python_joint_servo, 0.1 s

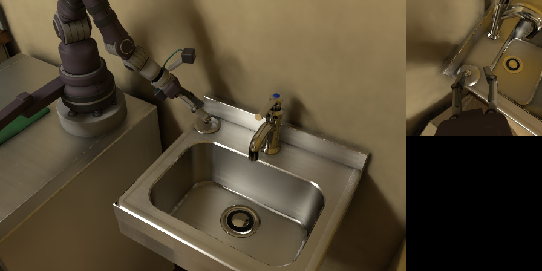R joints 28 33 20 136 -23 -15 119, 284 67 943, 54 42 -73, 70 -71 11, 40. Camera 688 -552 1513, -40 63 -66, 85 53 -1
arm.servo_j([0.484, 0.570, 0.346, 2.377, -0.394, -0.269, 2.076])
arm.gripper.move(0.040)

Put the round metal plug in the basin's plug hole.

arm.servo_j([0.520, 0.683, 0.335, 2.443, -0.461, -0.369, 2.036])
